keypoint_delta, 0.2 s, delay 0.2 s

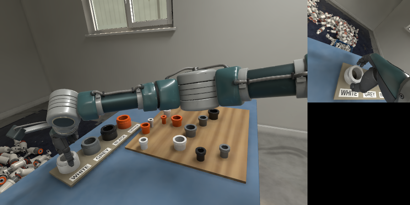R -307 349 438, -2 100 2, -67 -3 75, 63, tips 15 8 125, 24 86 126, 6 86 126, -10 42 57, -22 41 53. Base. Camera 406, -3 40 92, 100 9 0

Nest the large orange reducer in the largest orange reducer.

R512473507503500495499500504t500499500i500501500m500501500r500499508l501498505 B500500500
